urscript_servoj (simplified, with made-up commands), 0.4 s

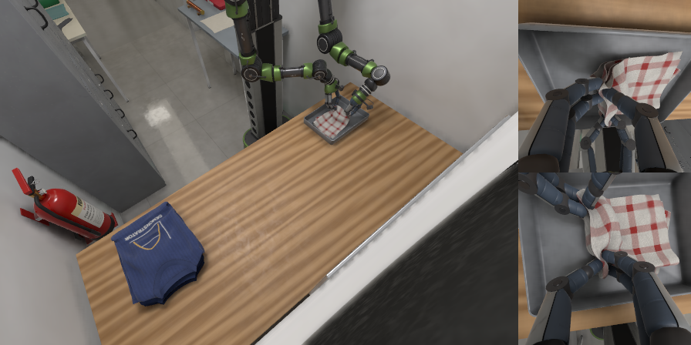R joints -48 -3 97 8 -54 125, 429 98 58, 46 -10 -88, -1 -99 11, 0, tips 0 -10 144, 12 4 147, -12 6 147. L joints -1 15 78 48 -100 99, 517 117 66, -19 -12 -97, -1 -99 13, 0, tips 0 5 144, 12 -11 146, -12 -6 146. Torso joints 707. Base. Camera 1053 -772 1049, -46 25 -85, 59 81 -8
right: servoj([-0.8386, -0.0445, 1.6976, 0.1329, -0.9353, 2.1834])
right: rq_move(255)
right: set_thumb([0.000, -0.010, 0.144])
right: set_index([0.012, 0.004, 0.147])
right: set_middle([-0.012, 0.006, 0.147])
left: servoj([-0.0134, 0.2655, 1.3528, 0.8420, -1.7448, 1.7291])
left: rq_move(255)
left: set_thumb([0.000, 0.005, 0.144])
left: set_index([0.012, -0.011, 0.146])
left: set_middle([-0.012, -0.006, 0.146])
set_torso([0.707])
set_base([0.000, 0.000, 0.0000])

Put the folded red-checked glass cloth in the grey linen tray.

right: servoj([-0.8645, -0.0130, 1.6379, 0.1049, -0.9156, 2.2124])
right: set_thumb([0.000, 0.017, 0.128])
right: set_index([0.012, -0.019, 0.133])
right: set_middle([-0.012, -0.018, 0.134])
left: servoj([0.0206, 0.2709, 1.3006, 0.8476, -1.7416, 1.6712])
left: set_thumb([0.000, -0.022, 0.126])
left: set_index([0.012, 0.011, 0.135])
left: set_middle([-0.012, 0.017, 0.134])
set_base([0.000, 0.000, 0.0001])
